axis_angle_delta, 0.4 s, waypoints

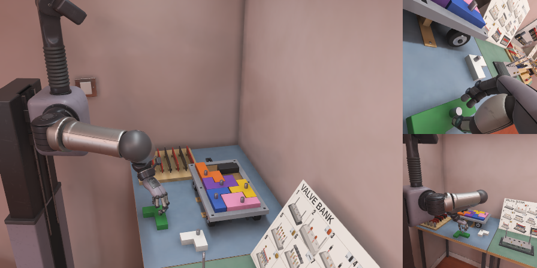R 371 -60 38, 0 0 -100, 71 -71 0, 23, tips 13 22 105, 20 57 106, 5 57 105, -8 34 55. Base. Camera 558 -1222 873, -3 91 -42, 100 4 1

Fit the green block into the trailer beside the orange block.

position: 0.0 0.0 -1.7; rotation: 0.75 0.18 0.64 0.1; gripper: 1.2; thumb: 0.0 0.5 0.0; index: 0.0 -0.5 0.0; middle: 0.0 -0.5 0.0; ring: 0.0 0.0 0.0
base: 0.0 0.0 0.0
